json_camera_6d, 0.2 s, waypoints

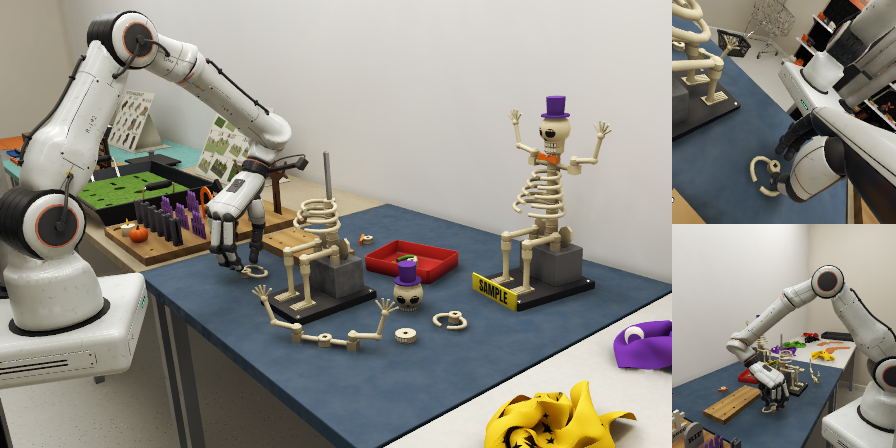R -206 79 1453, 7 96 28, -65 26 -71, 31, tips 21 40 176, 34 93 178, 9 93 178, -14 57 94, -30 55 84. Camera 542, -7 -95 -30
{"arm": {"position": [-0.206, 0.079, 1.453], "rotation": [0.753, 0.134, -0.644, -0.654, 0.260, -0.710], "gripper": 0.031, "thumb": [0.021, 0.040, 0.176], "index": [0.034, 0.093, 0.178], "middle": [0.009, 0.093, 0.178], "ring": [-0.014, 0.057, 0.094], "little": [-0.030, 0.055, 0.084]}}

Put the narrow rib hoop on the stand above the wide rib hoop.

{"arm": {"position": [-0.205, 0.095, 1.458], "rotation": [0.754, 0.139, -0.642, -0.653, 0.265, -0.709], "gripper": 0.031, "thumb": [0.021, 0.041, 0.176], "index": [0.034, 0.093, 0.178], "middle": [0.009, 0.093, 0.178], "ring": [-0.014, 0.057, 0.094], "little": [-0.030, 0.056, 0.084]}}
